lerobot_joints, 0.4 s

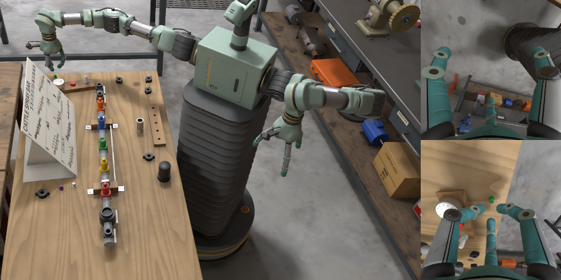R joints 116 99 -114 50 -128 107 -99, 188 -809 953, 0 0 -100, -95 -30 0, 25, tips 0 -21 147, 18 10 147, -17 10 147. L joints 143 58 -115 110 -103 125 -85, 380 325 1215, 0 0 -100, 0 -100 0, 142, tips 0 82 147, 71 -41 147, -71 -41 147. Torso joints 398. Base. Camera 1352 435 2154, -67 -24 -70, -45 88 13
{"right_j1.pos": 115.7, "right_j2.pos": 98.6, "right_j3.pos": -114.1, "right_j4.pos": 50.1, "right_j5.pos": -128.0, "right_j6.pos": 107.4, "right_j7.pos": -99.2, "right_grip.pos": 17, "right_thumb_x.pos": 0.0, "right_thumb_y.pos": -20.6, "right_thumb_z.pos": 146.8, "right_index_x.pos": 17.7, "right_index_y.pos": 10.2, "right_index_z.pos": 146.9, "right_middle_x.pos": -17.3, "right_middle_y.pos": 10.4, "right_middle_z.pos": 146.8, "left_j1.pos": 142.6, "left_j2.pos": 58.4, "left_j3.pos": -115.3, "left_j4.pos": 110.4, "left_j5.pos": -102.7, "left_j6.pos": 125.5, "left_j7.pos": -85.1, "left_grip.pos": 100, "left_thumb_x.pos": 0.0, "left_thumb_y.pos": 82.0, "left_thumb_z.pos": 146.6, "left_index_x.pos": 71.1, "left_index_y.pos": -41.0, "left_index_z.pos": 146.5, "left_middle_x.pos": -71.1, "left_middle_y.pos": -41.0, "left_middle_z.pos": 146.5, "t1.pos": 398.2, "forward.pos": 0.0, "left.pos": 0.0, "turn_left.pos": 0.0}

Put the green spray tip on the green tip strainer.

{"right_j1.pos": 115.6, "right_j2.pos": 99.1, "right_j3.pos": -115.2, "right_j4.pos": 50.6, "right_j5.pos": -126.7, "right_j6.pos": 105.9, "right_j7.pos": -98.4, "right_grip.pos": 18, "right_thumb_x.pos": 0.0, "right_thumb_y.pos": -20.0, "right_thumb_z.pos": 147.0, "right_index_x.pos": 17.2, "right_index_y.pos": 9.8, "right_index_z.pos": 147.0, "right_middle_x.pos": -17.3, "right_middle_y.pos": 10.5, "right_middle_z.pos": 146.8, "left_j1.pos": 142.6, "left_j2.pos": 58.4, "left_j3.pos": -115.3, "left_j4.pos": 110.3, "left_j5.pos": -102.7, "left_j6.pos": 125.4, "left_j7.pos": -85.2, "left_grip.pos": 100, "left_thumb_x.pos": 0.0, "left_thumb_y.pos": 82.0, "left_thumb_z.pos": 146.6, "left_index_x.pos": 71.1, "left_index_y.pos": -41.0, "left_index_z.pos": 146.5, "left_middle_x.pos": -71.1, "left_middle_y.pos": -41.0, "left_middle_z.pos": 146.5, "t1.pos": 398.2, "forward.pos": 0.2, "left.pos": 0.1, "turn_left.pos": 0.0}
